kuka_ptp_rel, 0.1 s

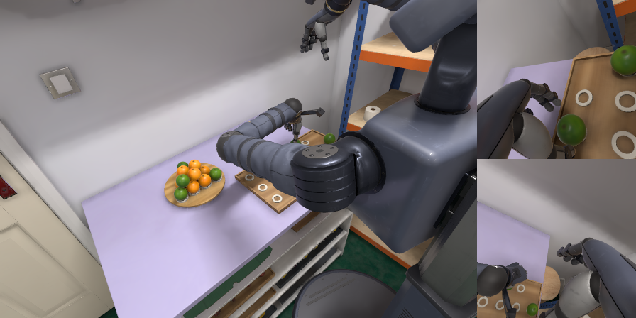R joints 118 27 -76 99 -96 101 -109, 500 -60 453, 0 0 -100, 100 0 0, 96, tips 15 -12 123, 21 106 124, 4 106 125, -13 107 122, -28 104 102. L joints 72 16 -85 86 50 -59 40, 583 -56 79, 0 0 -100, -82 58 0, 60, tips 15 -9 124, 24 -85 126, 6 -84 126, -10 -40 66, -22 -40 59. Torso joints 661. Base. Camera -197 464 706, 75 -23 -62, -38 -92 -11

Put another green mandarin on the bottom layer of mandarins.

R: PTP_REL {A1 0.01, A2 0.03, A3 0.02, A4 0.06, A5 0.01, A6 0.01, A7 0.03}
L: PTP_REL {A1 -0.92, A2 -0.16, A3 -0.32, A4 -0.77, A5 -0.81, A6 0.94, A7 -0.08}
L: GRIP(54.7)
L: SET_thumb({thumb_x 0.0, thumb_y -3.1, thumb_z 0.0})
